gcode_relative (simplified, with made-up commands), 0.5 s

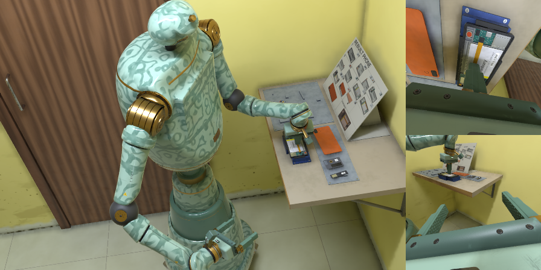R 321 -270 912, 46 88 -7, 87 -43 25, 110. L 385 240 867, -11 24 -97, -90 -45 -1, 0. Base. Camera 741 -1171 2285, -36 64 -68, 92 37 -14

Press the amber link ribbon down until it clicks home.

T2 G91 G1 X6.8 Y-1.1 Z22.4 A-1.7 B-0.7 C7.0 S4.1
